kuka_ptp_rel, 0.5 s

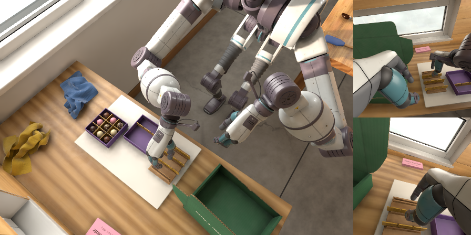R joints 91 13 -50 101 23 -96 67, 808 108 90, 5 23 -97, 99 -14 2, 17, tips 21 32 153, 23 84 155, 9 54 93. L joints 75 51 -13 135 58 -99 71, 637 225 232, 10 -41 -91, -97 -25 0, 18, tips 21 -31 153, 23 -84 155, 9 -54 93. Torso joints 282. Base. Camera 1008 335 1038, -35 -29 -89, -65 76 0

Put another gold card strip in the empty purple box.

R: PTP_REL {A1 -0.46, A2 -0.02, A3 -0.20, A4 -0.30, A5 -0.41, A6 0.60, A7 -0.02}
R: GRIP(8.8)
R: SET_thumb({thumb_x -0.1, thumb_y 7.3, thumb_z 0.0})
R: SET_index({index_x 1.1, index_y -6.2, index_z 0.0})
L: GRIP(17.4)
